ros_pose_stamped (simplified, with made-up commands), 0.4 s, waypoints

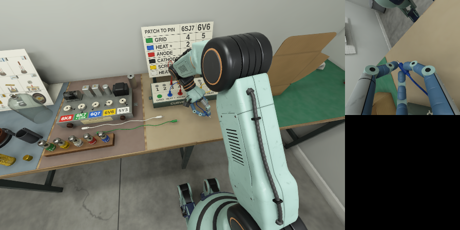R 393 -38 78, -55 -48 -68, 70 19 -69, 13, tips 0 -19 147, 12 3 145, -11 4 145. Base. Head -10 56. Camera 46 197 621, 55 -10 -83, -17 -98 0
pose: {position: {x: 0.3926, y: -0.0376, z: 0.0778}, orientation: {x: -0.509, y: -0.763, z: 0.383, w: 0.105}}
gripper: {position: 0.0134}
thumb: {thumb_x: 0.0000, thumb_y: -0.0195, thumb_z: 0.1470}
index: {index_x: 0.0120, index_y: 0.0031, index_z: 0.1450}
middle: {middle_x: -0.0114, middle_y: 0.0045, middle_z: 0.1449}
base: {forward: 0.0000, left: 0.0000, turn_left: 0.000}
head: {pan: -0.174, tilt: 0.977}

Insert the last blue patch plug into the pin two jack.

pose: {position: {x: 0.4606, y: 0.0454, z: 0.1188}, orientation: {x: -0.659, y: -0.665, z: 0.328, w: -0.127}}
gripper: {position: 0.0000}
thumb: {thumb_x: 0.0000, thumb_y: -0.0197, thumb_z: 0.1471}
index: {index_x: 0.0008, index_y: 0.0024, index_z: 0.1401}
middle: {middle_x: -0.0008, middle_y: 0.0030, middle_z: 0.1398}
base: {forward: 0.0000, left: -0.0001, turn_left: 0.000}
